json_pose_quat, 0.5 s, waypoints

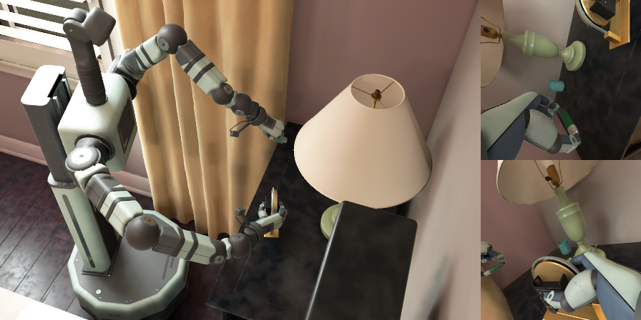R 615 -166 131, -9 96 -27, 100 9 1, 29, tips 12 18 104, 17 59 105, 3 59 105, -11 59 102. L 609 77 179, 16 40 -90, -93 36 0, 29, tips 13 -12 105, 12 -70 105, 5 -38 53, -9 -36 47. Camera 642 -1176 1492, -8 65 -75, 99 11 -1
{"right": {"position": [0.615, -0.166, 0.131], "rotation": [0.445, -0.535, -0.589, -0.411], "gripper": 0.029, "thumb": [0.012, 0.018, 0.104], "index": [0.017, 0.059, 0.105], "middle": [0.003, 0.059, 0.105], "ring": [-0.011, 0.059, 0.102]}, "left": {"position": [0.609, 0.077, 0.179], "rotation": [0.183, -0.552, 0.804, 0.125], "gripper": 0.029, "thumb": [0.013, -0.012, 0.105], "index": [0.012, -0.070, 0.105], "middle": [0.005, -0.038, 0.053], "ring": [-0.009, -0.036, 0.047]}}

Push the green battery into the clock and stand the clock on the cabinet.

{"right": {"position": [0.614, -0.167, 0.133], "gripper": 0.015, "thumb": [0.015, 0.049, 0.093], "index": [0.017, 0.041, 0.100], "middle": [0.003, 0.051, 0.103], "ring": [-0.010, 0.053, 0.101]}, "left": {"position": [0.584, -0.006, 0.189], "rotation": [0.202, -0.394, 0.893, 0.086], "gripper": 0.015, "thumb": [0.013, -0.024, 0.103], "index": [0.014, -0.057, 0.104], "middle": [0.005, -0.037, 0.053]}}
